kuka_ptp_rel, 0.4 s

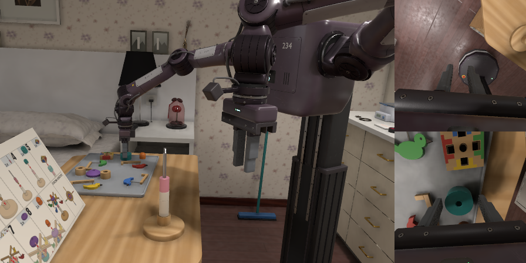R joints 75 59 -125 40 -49 29 104, 433 -641 37, 0 0 -100, -34 -94 0, 66. L joints 134 51 -133 110 -75 22 141, 457 279 308, 0 0 -100, 0 -100 0, 26. Torso joints 801. Base. Camera 824 745 520, -47 -85 -25, -88 48 4

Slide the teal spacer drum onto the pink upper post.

R: PTP_REL {A1 -1.84, A2 -1.42, A3 -0.05, A4 -2.21, A5 1.02, A6 1.47, A7 0.05}
R: GRIP(26.5)
L: PTP_REL {A1 0.02, A2 -0.01, A3 0.02, A4 0.06, A5 -0.01, A6 0.00, A7 0.06}
